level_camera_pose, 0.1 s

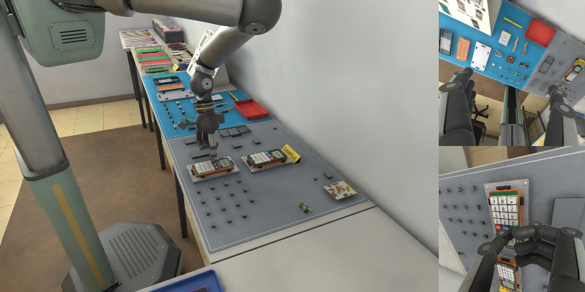R -24 506 696, 12 94 -31, -33 34 88, 0, tips 0 1 146, 23 11 109, 0 11 108, -23 11 108. L -59 127 1158, 0 100 0, 65 0 -76, 126, tips 0 76 145, 23 -74 147, 0 -74 147, -23 -74 147. Base. Camera 557, 0 56 83, 100 0 0
R494627424512594469467534588000t500500500i500500500m500500500r500500500 L485532539500600500565500424126t500500500i500500500m500500500r500500500 B500500500

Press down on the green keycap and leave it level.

Rm500501501
